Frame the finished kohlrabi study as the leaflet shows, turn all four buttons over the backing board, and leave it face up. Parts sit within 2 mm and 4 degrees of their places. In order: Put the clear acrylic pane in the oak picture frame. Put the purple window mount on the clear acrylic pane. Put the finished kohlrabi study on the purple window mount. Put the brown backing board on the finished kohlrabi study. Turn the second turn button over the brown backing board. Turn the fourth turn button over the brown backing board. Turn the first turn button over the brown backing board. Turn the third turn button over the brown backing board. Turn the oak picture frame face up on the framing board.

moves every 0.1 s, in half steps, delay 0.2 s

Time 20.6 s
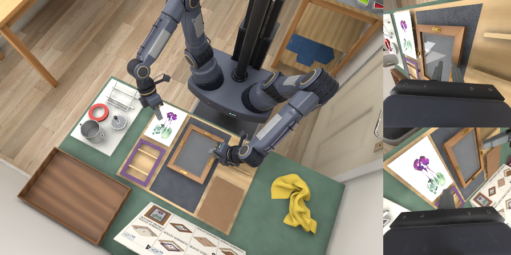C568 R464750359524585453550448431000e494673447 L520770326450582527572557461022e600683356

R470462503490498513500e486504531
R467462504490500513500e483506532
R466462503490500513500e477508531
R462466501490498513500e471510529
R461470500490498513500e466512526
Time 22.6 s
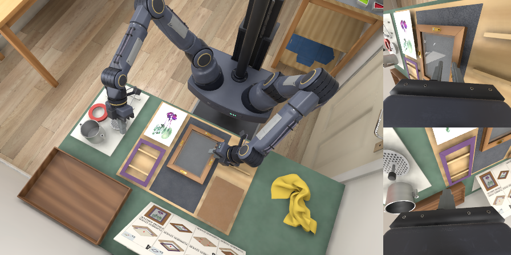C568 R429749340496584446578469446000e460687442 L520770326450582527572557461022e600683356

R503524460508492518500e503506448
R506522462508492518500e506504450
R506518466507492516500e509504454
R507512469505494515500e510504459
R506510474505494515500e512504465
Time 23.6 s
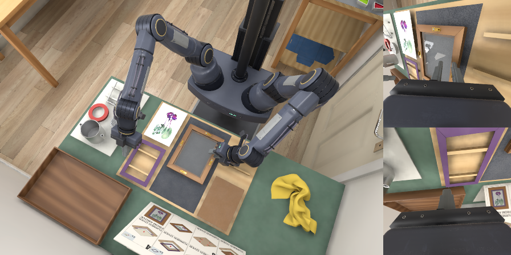C568 R431759322478587455589499454000e464689421 L520770326450582527572557461022e600683356

hold
hold
hold
L508480498499492497500
R502500501500500500534 L518460492500484496500
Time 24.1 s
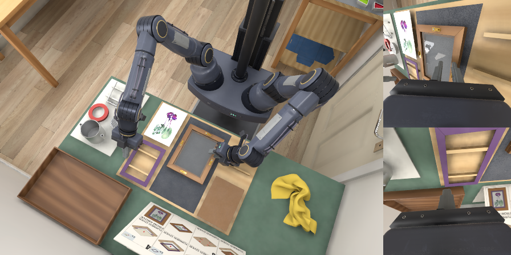C568 R431759321478587455589499455000e464689421 L520770326450582527572557461022e600683356

R501504503 L537444489499476495500
R499510502 L551440484499470495500
R499520502 L566440479499466495500
R502530501 L575450475499466495500
R502534501501500503500 L578466474498466496500
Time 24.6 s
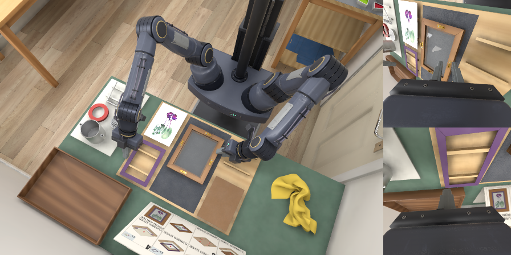C568 R430761321478587455589500455000e464689420 L531756322449585514582553479022e610678368

R499528502 L572484477499470497500
R502522501 L554506483499476497500
R499518502 L537520489498482499500
L519516495
R501502503 L507504500500498500500
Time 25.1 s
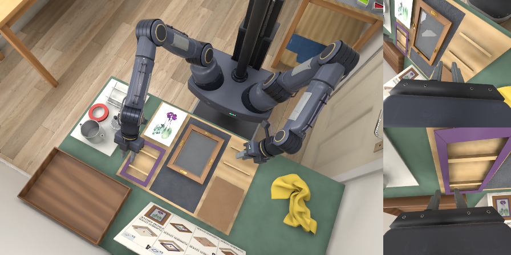C568 R430769321477587456589501455034e463690418 L547754316449586500586551500022e618677378

hold
hold
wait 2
R500506500
R500516500
R501524503
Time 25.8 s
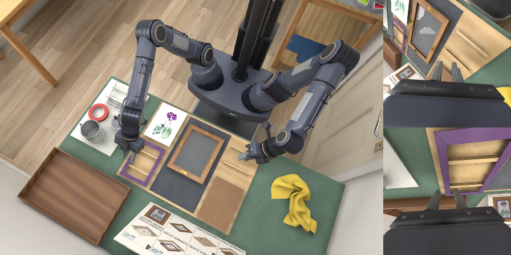C568 R430770321477587456589501455034e463691418 L548755316449586500586551501022e618677378

R501524503
R499520502498500499500
R499514502
R502508501
hold
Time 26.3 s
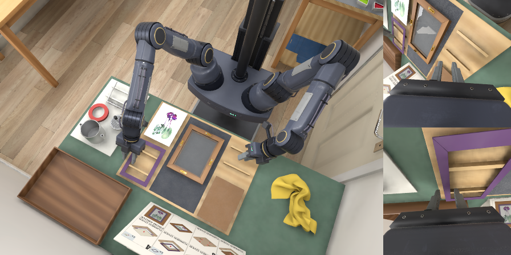C568 R430776321477586455589500455034e462692416 L548755316449586500586551501022e618677378

hold
R499498502500500500466
hold
hold
hold
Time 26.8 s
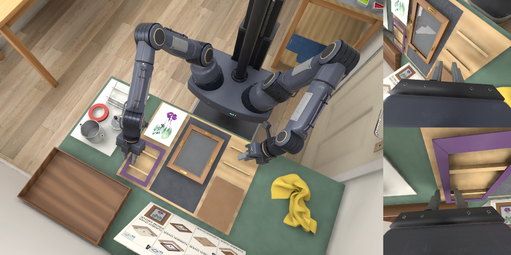C568 R430777321477587455589500455034e462692416 L548755316449586500586551501022e618677378

hold
hold
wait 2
R511480504
R528464507502500501500
R554458511502500504500
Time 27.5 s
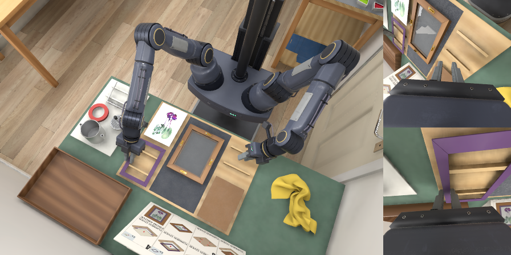C568 R430776321478587455589500455016e462692417 L548755316449586500586551501022e618677378

R575462515502502504500
R590470517501502503500
R596478518501502503500
R598484519502502504500
R601490518
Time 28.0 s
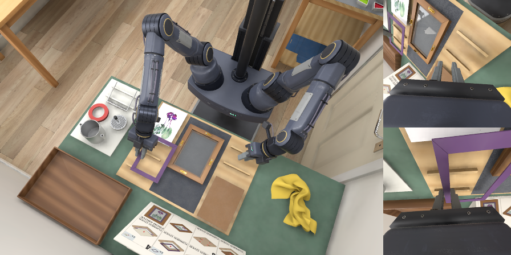C568 R448767325475586456589503454016e473683421 L548755316449586500586551501022e618677378

R601496518503500502500e530486504
R600500520502500504500e528490500
R589504518
R577508516502502501500
R558514511502502501500
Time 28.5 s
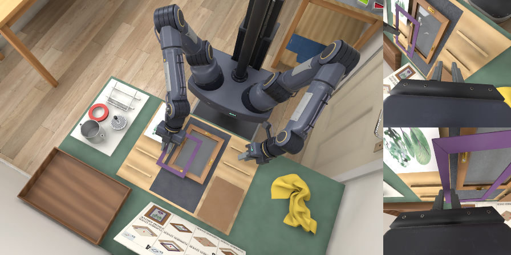C568 R475766329471586458588507453016e482679423 L548755316449586500586551501022e618677378

R540516507502500501500
R519512504
hold
hold
R501498503
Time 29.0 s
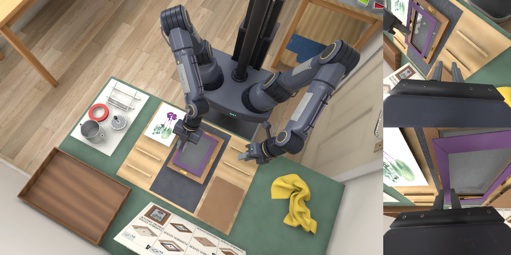C568 R486769331470587459588508453016e486679420 L548755316449586500586551501022e618677378

R501498503
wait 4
R502504501
R503510499
R503512499499500502500
R503514499
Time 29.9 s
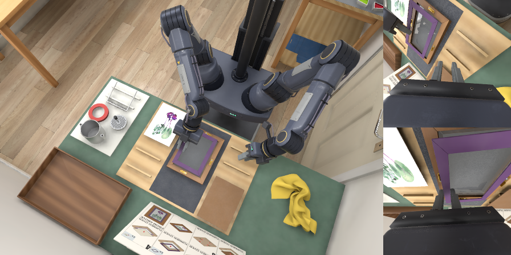C568 R487770331471587459588508453016e486679419 L548755316449586500586551501022e618677378

R504512500
R503510499
R502508501
hold
R501502503
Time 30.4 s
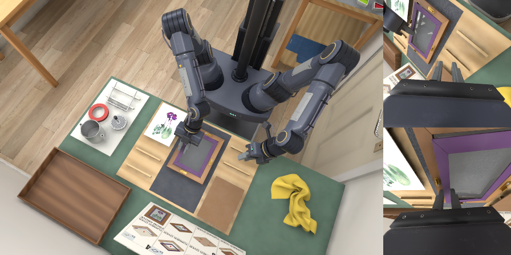C568 R487773330470586459588508453016e487680417 L548755316449586500586551501022e618677378

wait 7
R499500502500500500511
hold
hold
hold
hold
hold
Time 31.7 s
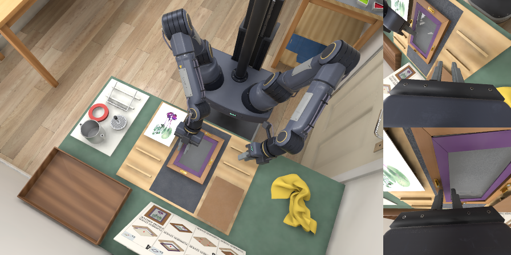C568 R487774330470586459588508453027e487680417 L548755316449586500586551501022e618677378

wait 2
R496490507
R492482514499502497500
R488476521496514488500
R482474526491528476497
R477476531486548461500
R477480535486562450500 L498498503498500499478
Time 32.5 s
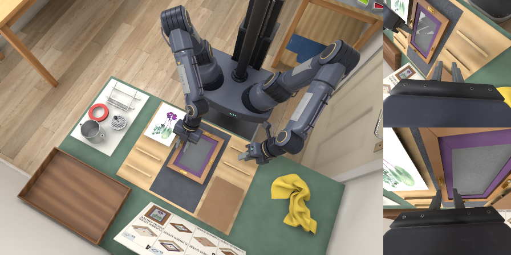C568 R485770334472587459584502446027e484678424 L548755316449586500586551501022e618677378

R475484538487570443500 L486498512497502498500
R475486538490572443500 L471498522494504499500
R475488538494574443500 L457500533490506497500
R476490540499574443500 L446502540487508495500
R475492541502574445500 L439502543485508494500
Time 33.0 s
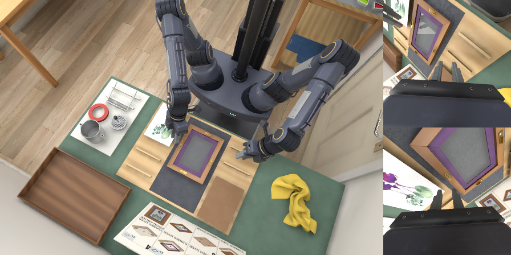C568 R479766343491591460529464411024e480677437 L544755319450586498586550497011e618676378

R474494540505574445500 L437504546485510494500
R474494540509574445500 L436506548487510495500
R474496540513572447500 L436508548487510495500
R476498540517572447500 L436508548486510492500
R476498540522572448500 L437508546486510492500
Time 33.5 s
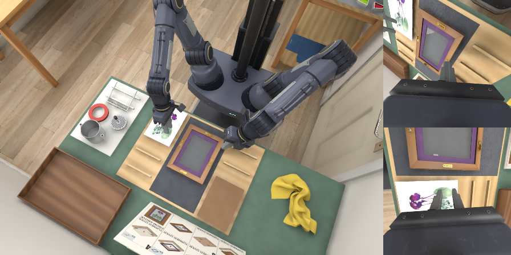C568 R471764354513592463447475419024e479677445 L527756331455589491588544484000e614676376

R475500541525572450500 L437510546486512492500
R475502541528572449500 L437512546488512493500
R476504540532570449500 L437512546487510495500
R474506540536570452500 L436514548486510492500
R475508541539568454500 L439518548486510492500
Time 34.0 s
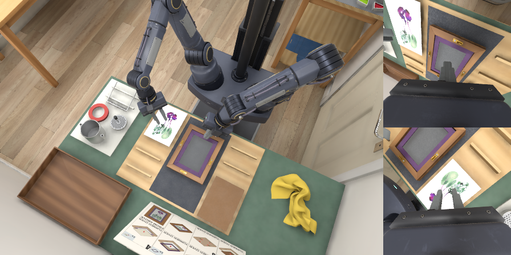C568 R465764364534588467407525472024e477678445 L509759343460590484589534470000e600675373

R476510540541564455500 L440520546488512493500
R480514534532548466500 L445522542488510493500
R481516528521528480500 L453522535491508492500
R487516522510512492500 L465522528493508496500
R492514514 L477522519495506497500
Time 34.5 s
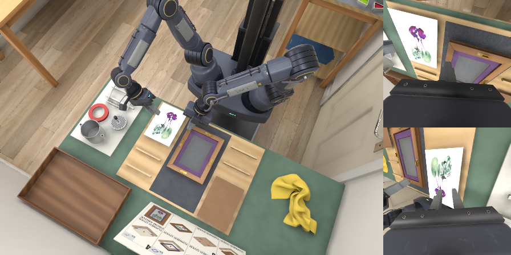C568 R458768374550582472425557534024e473680440 L493765355466591477588522458000e581676375

R498508508 L489512510
R501502503
L503498499500500500500
hold
hold
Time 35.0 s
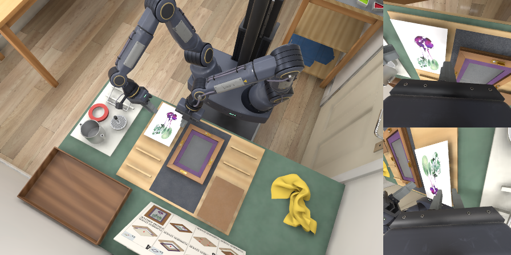C568 R456770377551582473428558538024e472680440 L488769358467591475587519454000e576677376

hold
hold
R503498499
hold
R504498500
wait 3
R505506499 L503512502
R507516497 L503526502
R509520496 L502532501
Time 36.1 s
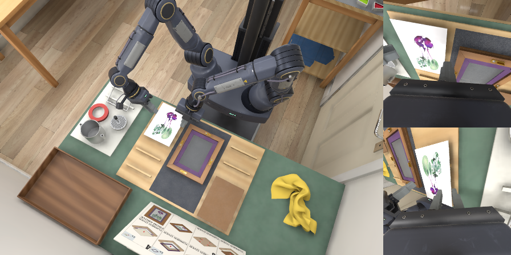C568 R456771376551582473428558538024e472680440 L488770358467591475587519454000e576677376

R508518498502502501500 L502528501
R508516498 L501524503
R507512497 L501518503
R509506496 L501510503
R514500497
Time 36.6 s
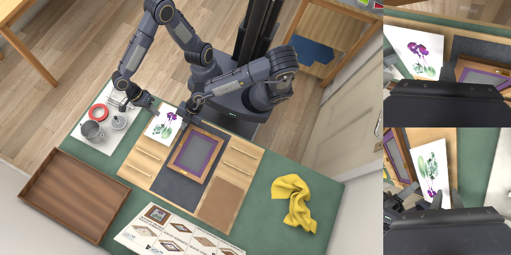C568 R458776375551582473428557539024e471681437 L488777358467591475587519454000e572679376

R515496495 L502498501
R510496494498500499500
R507492497496500495500
R504486500494500490500
R504476500491500480500
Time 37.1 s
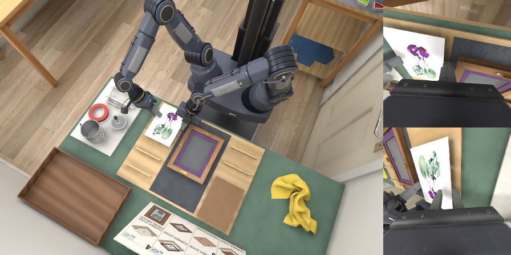C568 R460775374552581472429559538024e471681437 L488778359467591475587519454000e571679376

R505468499486500473500
R509462496483500469500
R512460496482500468500
R513462494483500469500
R512466496486500473500
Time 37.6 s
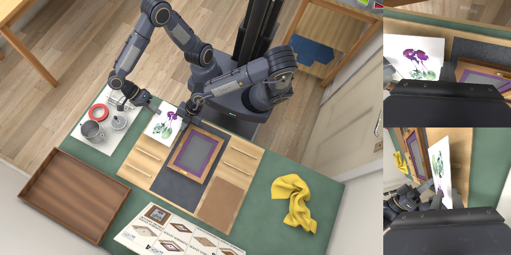C568 R462767373570562463446579529024e467683437 L488778359467591475587519454000e571679376

R509478496
R505492499496500495500
R504498500
R503500502500500500476
hold
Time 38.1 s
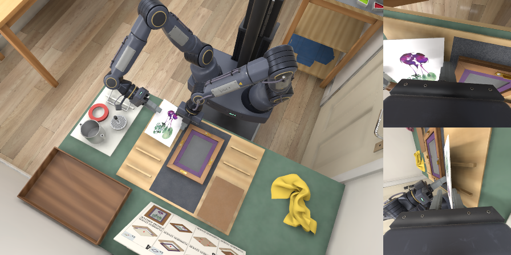C568 R463763372577550459456587523024e465684436 L488778359467591475587519454000e571679376

hold
hold
hold
hold
hold
hold
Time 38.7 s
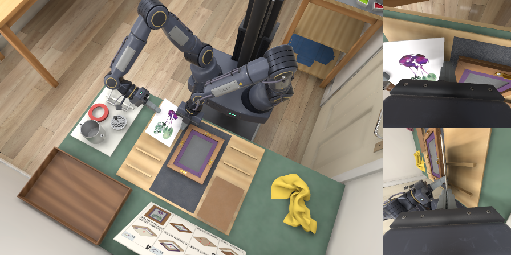C568 R463763373576550459456587523001e465684436 L488778359467591475587519454000e571679376

R503486499 L509468496504496505500
R504470498499498502500 L519438488508492507500
R509456493490492506500 L540428475512490507500
R512448488478484513500 L559432460516488507500
R516444481457472526500 L574446451517488510500
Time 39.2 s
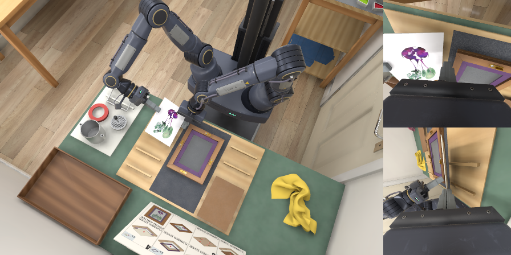C568 R464757372577550460454587520000e467683438 L492767356465591478588525460000e582676374

R521446473437460535500 L581460446515488509500
R525452466430452540500 L584470445515488509500
R526458460430452540500 L583478442515488509500
R530466457430452540500 L587484440515486509500
R532472454430452540500 L587488440516486507500
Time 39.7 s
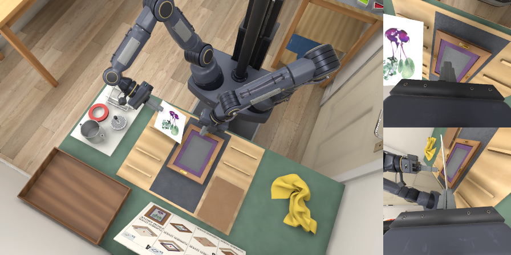C568 R469744364576552460434561456000e470681441 L513757341458590488589538475000e606675374

R536478452428450539500 L587492440516488507500
R535484449428450539500 L584494441515488509500
R534490451430450540500 L583496442514488508500
R535494449430450540500 L582498444514488508500
R535500449430448540500 L571500451512490507500
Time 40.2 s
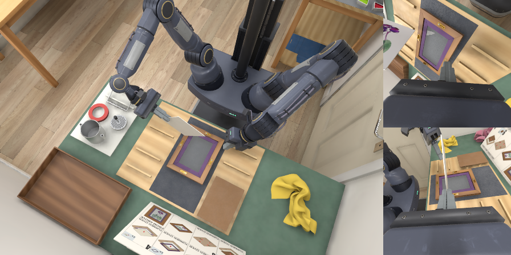C568 R478739350574554461458492410000e470681438 L537755325452587496587548492000e618676378

R535506449430448540500 L555500463511492504500
R534514451431450538500 L527500481506496501500
R533520452430448540500 L510500494
R530528457430448540500
R527536463434450537500
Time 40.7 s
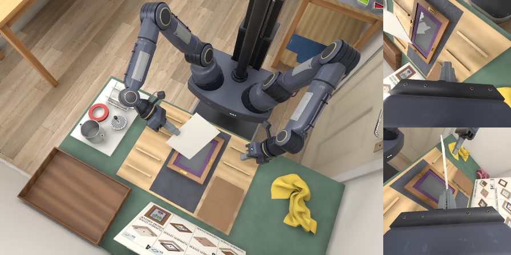C568 R487742336573556461516431430000e466685430 L548755316448586500586552501000e619677378

R521542473448458529500
R513540482467472520500
R508534491482486510500
R504526498
R499514502
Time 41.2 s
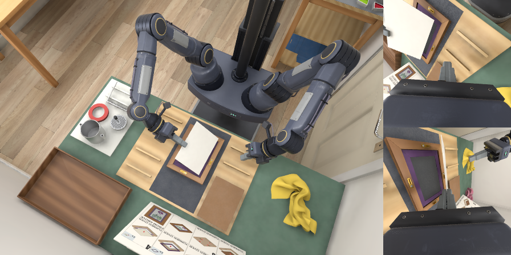C568 R492753329573557462550418472000e462689422 L548755316449586499586551501000e619677378

hold
R501500503
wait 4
R499498502 L499498502
hold
hold
hold
R501498503
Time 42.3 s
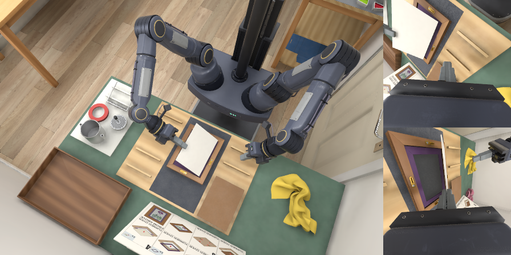C568 R492755329572557462550418473000e462690422 L548755316449586499586551501000e619677378

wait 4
R502504501
R503508499
R503512499500498500500
R504512500
R504512500
R503508499 L501500503
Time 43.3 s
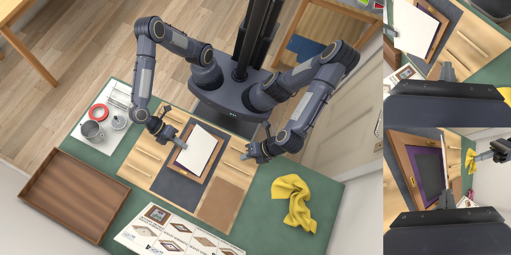C568 R492757328573557462551418473000e461691421 L548755316449586499586551501000e619677378

R503506499
R503504499
hold
hold
hold
